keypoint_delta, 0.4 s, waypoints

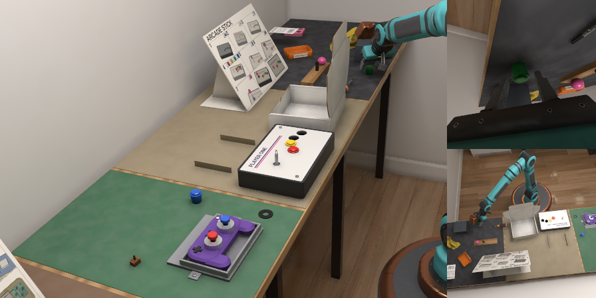R 501 793 1959, -11 77 63, -98 0 -18, 50. Base. Camera 1680, -4 49 87, 100 8 0

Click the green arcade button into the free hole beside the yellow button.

R500500500494501500506501502 B500500500
